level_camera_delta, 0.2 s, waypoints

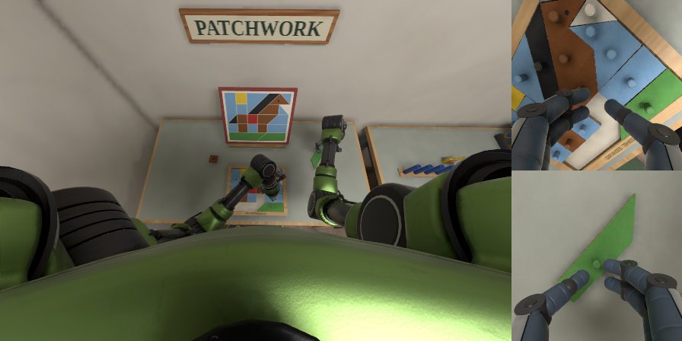R 360 821 444, -12 99 -4, -96 -12 -26, 16, tips 0 -17 145, 12 16 146, -12 16 146. L 52 806 205, -6 99 11, 54 12 -83, 16, tips 0 17 145, 12 -16 147, -12 -15 147. Base. Head -2 69. Camera 1674, 0 93 36, 100 0 0

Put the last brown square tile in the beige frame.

R500500500500500500501t500500500i500500500m500500500 L435500543500471500500t500501501i500500500m500500500 B500500500
